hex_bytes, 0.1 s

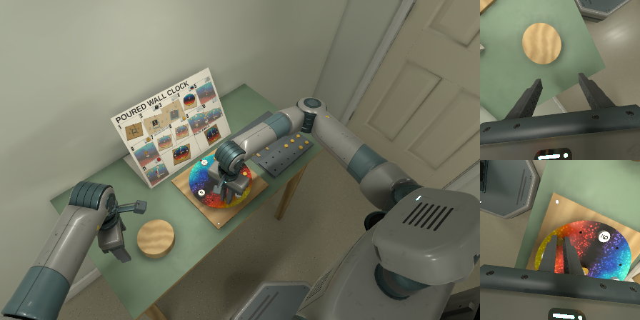R 28 936 499, 0 100 0, -86 0 51, 14. L -260 825 289, 0 100 0, 36 0 -93, 80. Base. Camera 980, 7 81 58, 100 -8 0

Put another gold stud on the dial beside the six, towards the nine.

800800800800800800F2F8008008008008008005FF800800800
